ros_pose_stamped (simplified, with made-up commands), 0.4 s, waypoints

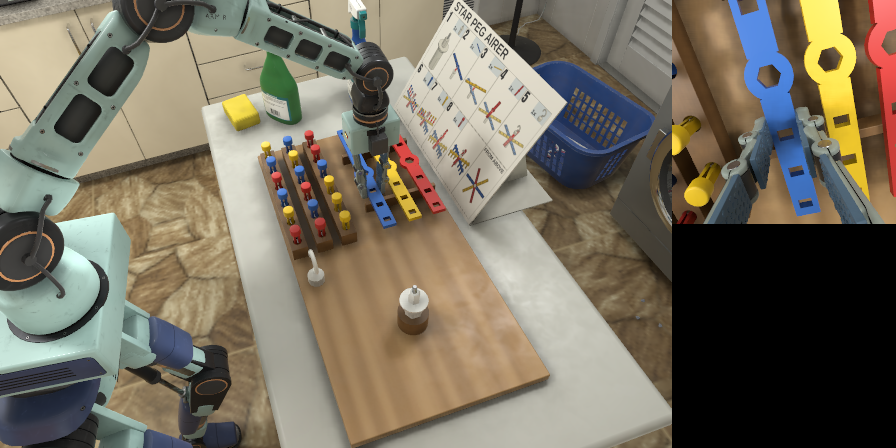R 571 244 60, -1 1 -100, 99 12 -1, 26. Base. Camera 419 -509 843, 6 65 -76, 98 -18 -8
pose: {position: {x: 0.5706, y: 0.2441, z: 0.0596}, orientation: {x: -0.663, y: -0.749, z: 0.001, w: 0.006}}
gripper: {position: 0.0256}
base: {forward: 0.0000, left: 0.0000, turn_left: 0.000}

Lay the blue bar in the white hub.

pose: {position: {x: 0.5709, y: 0.2330, z: 0.0994}, orientation: {x: -0.663, y: -0.749, z: 0.001, w: 0.006}}
gripper: {position: 0.0004}
base: {forward: 0.0000, left: 0.0001, turn_left: 0.000}
